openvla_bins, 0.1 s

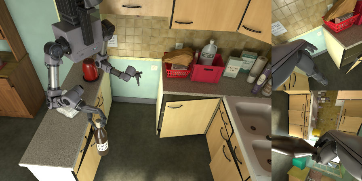R -205 200 1043, 32 94 -14, 91 -27 31, 21, tips 14 29 124, 22 66 126, 5 64 125, -12 58 122, -31 59 109. L 30 -91 1742, 26 74 62, -7 66 -75, 96, tips 15 12 123, 26 -105 124, 5 -106 125, -16 -106 122, -40 -102 103. Base. Camera 1356, 2 -72 -69

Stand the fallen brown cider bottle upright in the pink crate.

128 128 128 128 128 128 18 128 128 128 128 128 128 128 128 128 128 128 128 128 128 128 128 128 128 128 128 128 255 128 128 128 128 128 128 128 128 128 128 128 128 128 128 128 145 127 140
